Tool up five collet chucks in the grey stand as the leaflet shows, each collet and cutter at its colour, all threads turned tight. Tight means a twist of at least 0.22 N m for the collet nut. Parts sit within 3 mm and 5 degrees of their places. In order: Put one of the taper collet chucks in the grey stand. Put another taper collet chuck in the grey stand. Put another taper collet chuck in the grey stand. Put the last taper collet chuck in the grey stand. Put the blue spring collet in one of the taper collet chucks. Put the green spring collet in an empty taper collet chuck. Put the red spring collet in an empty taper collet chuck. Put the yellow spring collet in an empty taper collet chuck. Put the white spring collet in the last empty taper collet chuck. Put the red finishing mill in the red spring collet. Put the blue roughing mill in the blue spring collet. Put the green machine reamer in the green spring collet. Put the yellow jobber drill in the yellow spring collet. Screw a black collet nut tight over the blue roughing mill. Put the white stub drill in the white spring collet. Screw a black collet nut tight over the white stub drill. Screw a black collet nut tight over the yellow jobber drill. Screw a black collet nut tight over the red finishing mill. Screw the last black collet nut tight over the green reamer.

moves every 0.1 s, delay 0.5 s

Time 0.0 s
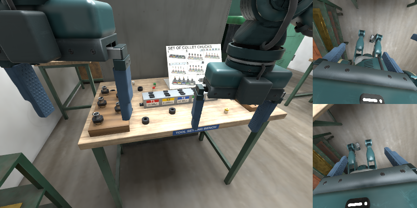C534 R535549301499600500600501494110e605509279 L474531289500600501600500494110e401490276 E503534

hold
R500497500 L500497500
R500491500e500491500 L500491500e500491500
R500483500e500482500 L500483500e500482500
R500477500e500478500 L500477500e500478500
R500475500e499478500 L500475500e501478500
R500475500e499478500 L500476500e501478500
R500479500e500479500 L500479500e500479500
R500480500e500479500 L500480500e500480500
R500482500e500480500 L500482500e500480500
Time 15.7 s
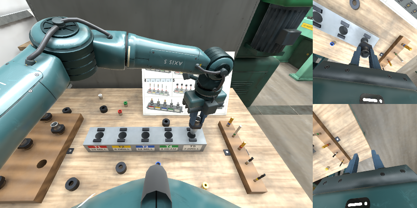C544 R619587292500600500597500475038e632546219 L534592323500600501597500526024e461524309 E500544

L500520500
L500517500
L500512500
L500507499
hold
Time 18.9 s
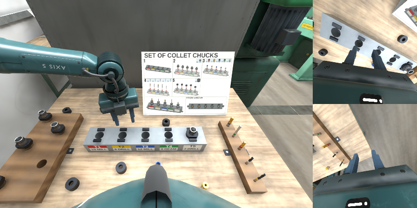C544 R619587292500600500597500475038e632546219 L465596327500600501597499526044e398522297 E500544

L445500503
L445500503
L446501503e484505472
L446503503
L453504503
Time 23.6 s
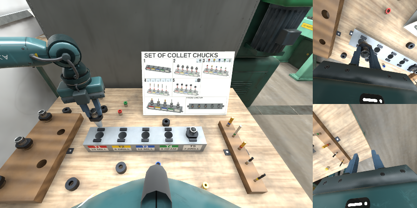C544 R619587292500600500597500475038e632546219 L455586326500600500597500526024e391519290 E500544

L552500497e545498518
L551500497e546499515
L549502496e545502512
L546503497e543504509
L536504498e535505506
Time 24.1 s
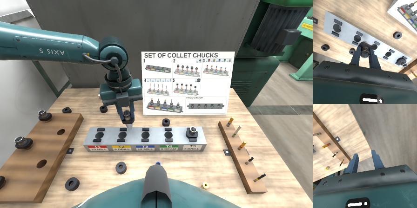C544 R619587292500600500597500475038e632546219 L480587325500600500596500526024e413516303 E500544

L523505498e522504503
L510505499
L503504500
L500502500
L500501500
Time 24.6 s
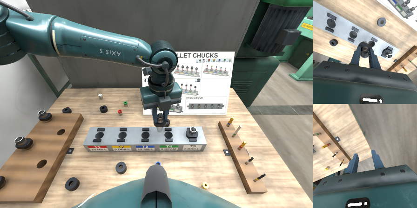C544 R619587292500600500597500475038e632546219 L507589323500600500596500526024e437517309 E500544

hold
hold
hold
L499502500
L499506500
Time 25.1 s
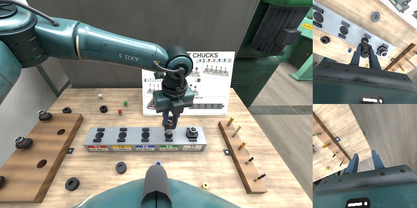C544 R619587292500600500597500475038e632546219 L511591323500600500596500526024e440518310 E500544

L500511500
L500515500
L500518500
L500520500
L500519500
L500517500
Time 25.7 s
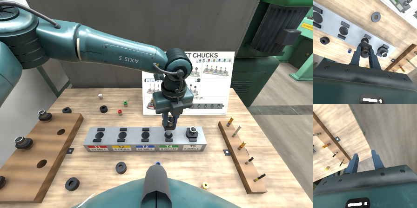C544 R619587292500600500597500475038e632546219 L511594323500600500596500526024e440520310 E500544

L500512499
L500506500
L500502500
hold
hold
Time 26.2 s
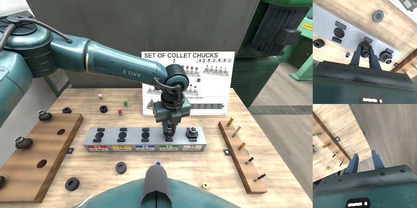C544 R619587292500600500597500475038e632546219 L511604323500600500597500526024e441526312 E500544

L500501500500500500513
hold
hold
hold
L500495499500500500507
L500485499
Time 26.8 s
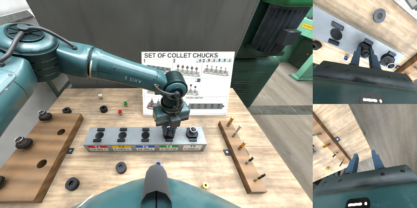C544 R619587292500600500597500475038e632546220 L511607323500600501597500526024e442527312 E500544

L492477500
L478473499
L463477498e465481492
L453487497
L447495496
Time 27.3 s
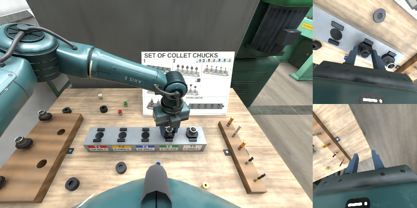C544 R619587292500600500597500475038e632546219 L511606323500600501597500526044e441526312 E500544

L445499496
L445500496499500501500
L444501496e453500476
L445501496e454500472
L445501496e455504469
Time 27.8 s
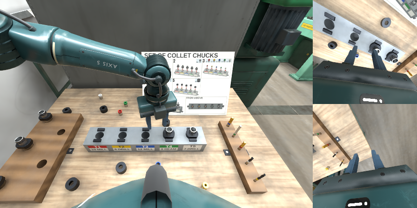C544 R619587292500600500597500475038e632546220 L494595322500600501596499526044e420518307 E500544

L445501496e456507465
L445501496e459510462
L445501497e463511460
L446501497e468510459
L446501496
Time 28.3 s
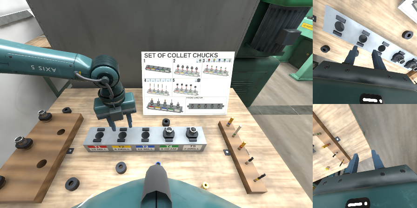C544 R619587292500600500597500475038e632546220 L464595320500600500596500526044e394519293 E500544

L445500496
L444500497
L444501497
L445501496
L445501496
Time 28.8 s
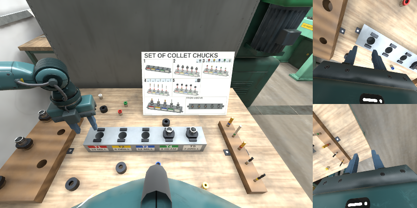C544 R619587292500600500597500475038e632546220 L434596318500600500597500526044e374526270 E500544

L445501497
L446502497
L453504497
L464507498
L478508499
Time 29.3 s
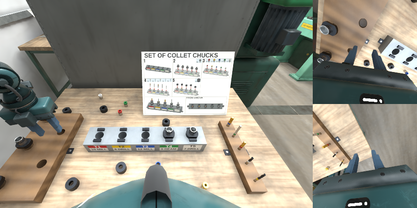C544 R619587292500600500597500475038e632546220 L403596316501600500597499526044e365536249 E500544

L490507500
L498505500
L500503500
hold
hold
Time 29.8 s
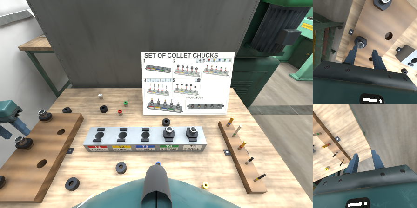C544 R619587292500600500597500475038e632546220 L379599314501600500597500526044e364540240 E500544

hold
L500508500
L500516500
L500518500
L500515500
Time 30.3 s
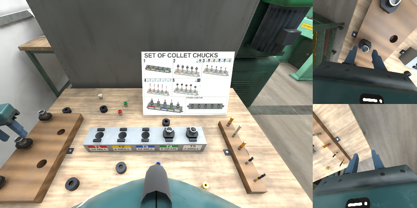C544 R619587292500600500597500475038e632546220 L378601314500600500597500526044e364541240 E500544

L500509499
hold
hold
L500499500500500500469
hold
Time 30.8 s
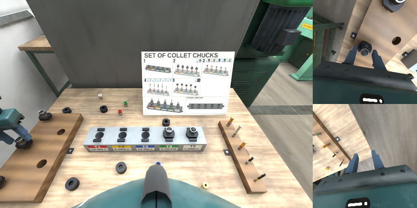C544 R619587292500600500597500475038e632546220 L378608314500600500596500526044e364541241 E500544

L500500501
hold
hold
hold
L500499500
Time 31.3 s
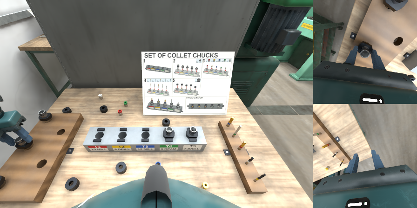C544 R619587292500600500597500475038e632546220 L378608314500600500596500526032e364541241 E500544

L500492500
L500481500
L500466500
L502455500
L511456502
L523466503
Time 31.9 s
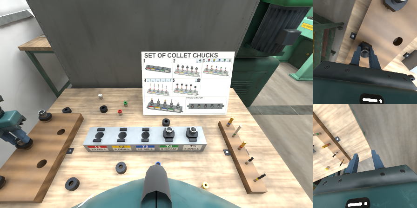C544 R619587292500600500597500475038e632546219 L378607314500600499596500526024e364541241 E500544

L537479504
L547489504
L551496504e504487522
L552499504e505482524
L552500505e508483530
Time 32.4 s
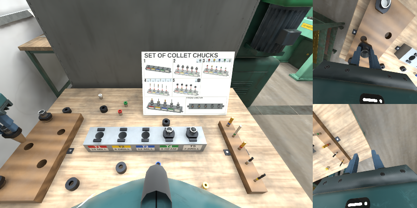C544 R619587292500600500597500475038e632546220 L382588314500600500597500526024e364539242 E500544

L552501505e510484532
L552501504e513483534
L552500504
L553500505
L552501505
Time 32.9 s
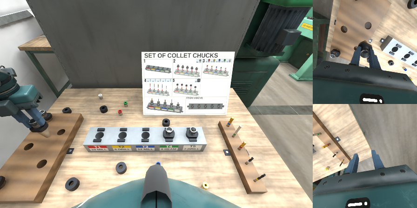C544 R619587292500600500597500475038e632546220 L409585316499600500596501526024e367532255 E500544

L552501505e527486538
L552501504e532486538
L553500505e536488537
L552500505e539491535
L552500505e541492532
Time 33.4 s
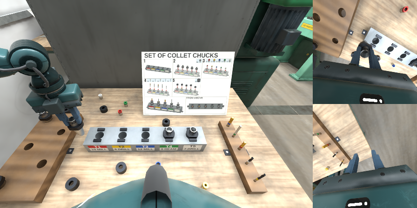C544 R619587292500600500597500475038e632546219 L438586319499600500596501526024e377523275 E500544

L552500505e543494529
L550502504e542497525
L546503504e540499521
L536504503
L524506502
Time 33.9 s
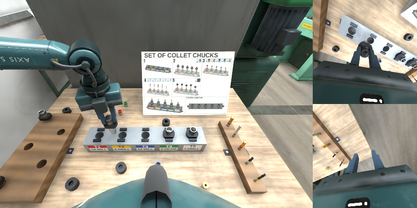C544 R619587292500600500597500475038e632546219 L466587321499600499596501526024e398517295 E500544

L511506501
L503504501
L500502500
hold
hold
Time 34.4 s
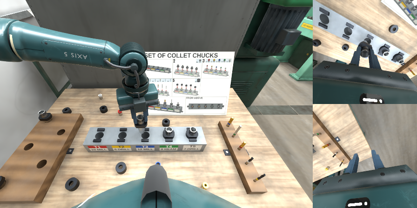C544 R619587292500600500597500475038e632546219 L488590323499600500597501526024e417518306 E500544

L500499500
hold
L500501500
L499504500
L499508500
L500512500
L501517499
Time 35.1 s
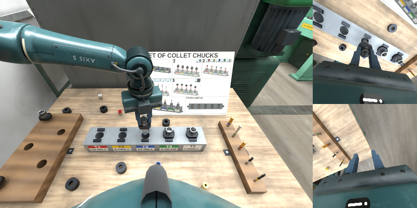C544 R619587292500600500597500475038e632546219 L489592323500600500596500526024e418518306 E500544

L500520499
L500520500
L500518500
L500515500
L500510500
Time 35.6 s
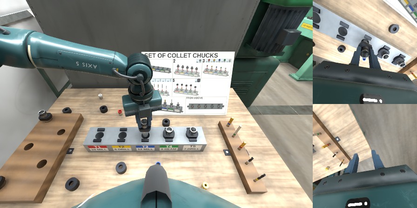C544 R619587292500600500597500475038e632546219 L489598323500600500596501526024e419522307 E500544

L500504500
hold
hold
L500502499499500500513
hold
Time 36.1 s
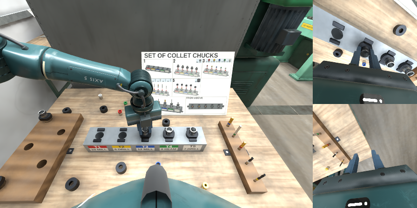C544 R619587292500600500597500475038e632546219 L489607323499600500596501526024e420527309 E500544

hold
L500500500500500500500
L500498500500500500507
L499491500e499491498
L497483501
L486477504
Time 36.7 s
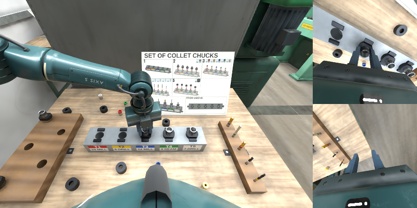C544 R619587292500600500597500475038e632546220 L489608323500600499596500526037e420527309 E500544

L472476506
L459483508
L452492510
L450498510
L449500511e465502477
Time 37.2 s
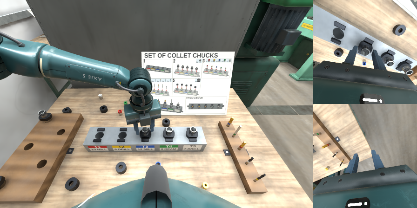C544 R619587292500600500597500475038e632546220 L488603323500600500597500526044e417523307 E500544

L449500511e468502476
L449500511e470504475
L449501511e472507475
L450500511e476506476
L449500510e479505477
